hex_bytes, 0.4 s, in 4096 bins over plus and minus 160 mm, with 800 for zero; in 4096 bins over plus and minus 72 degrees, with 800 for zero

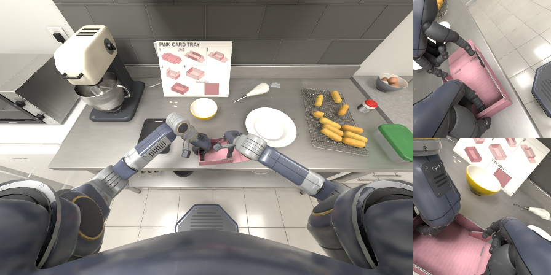R 96 590 314, -9 100 -1, -11 0 99, 52, tips 17 0 124, 15 91 126, 6 43 74, -10 40 66, -21 39 59. L -35 624 299, -22 98 -3, -97 -22 -12, 0, tips 17 -37 122, 19 -52 121, 7 -45 63, -10 -43 56, -22 -41 51. Base. Head 0 58. Camera 640, 0 85 53, 100 0 0

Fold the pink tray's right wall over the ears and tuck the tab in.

7417EE6FE8008008007B57F18288017F97F17FE8008008008008008008008008008017FC7FF800800800FFF800800800800800800800800800800800800800800800800800800800800
